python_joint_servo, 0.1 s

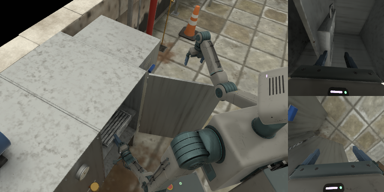R joints 56 -4 56 -2 -112 2, 764 -200 973, 0 0 -100, 0 -100 0, 110. L joints -1 8 43 24 48 82, 515 396 601, 95 30 0, 0 0 100, 56. Torso joints 784. Camera -158 549 1961, 57 -26 -78, -29 -95 11
right.servo_j([0.969, -0.064, 0.980, -0.040, -1.948, 0.038])
right.gripper.move(0.110)
left.servo_j([-0.012, 0.138, 0.758, 0.414, 0.830, 1.425])
left.gripper.move(0.056)
torso.move(0.784)

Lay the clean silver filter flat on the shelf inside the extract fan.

right.servo_j([0.970, -0.064, 0.979, -0.040, -1.948, 0.038])
left.servo_j([-0.022, 0.135, 0.772, 0.417, 0.829, 1.419])
